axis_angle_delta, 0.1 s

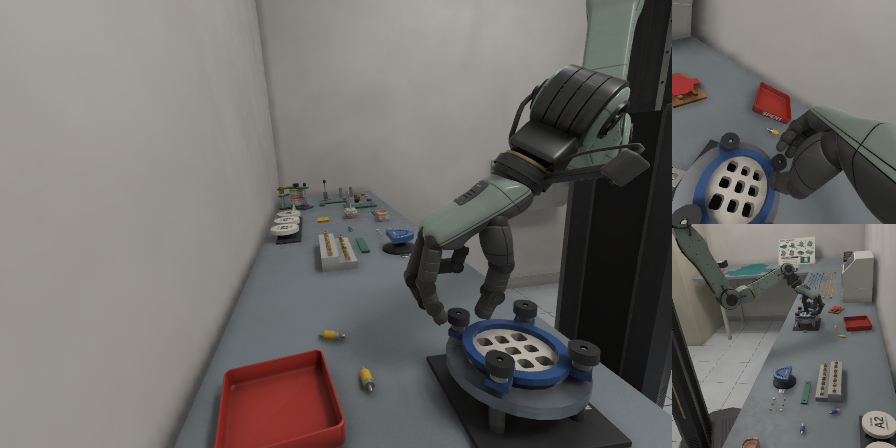R 633 105 103, 0 0 -100, 82 -57 0, 35, tips 19 29 149, 30 83 150, 8 83 150, -13 48 80. Camera 929 355 317, -44 -86 -25, -88 48 -8

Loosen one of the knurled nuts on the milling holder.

position: 0.1 0.0 -0.9; rotation: 0.32 -0.95 0.04 0.1; gripper: 2.7; thumb: 0.0 0.6 0.0; index: 0.0 -0.4 0.0; middle: 0.0 -0.5 0.0; ring: 0.0 0.0 0.0
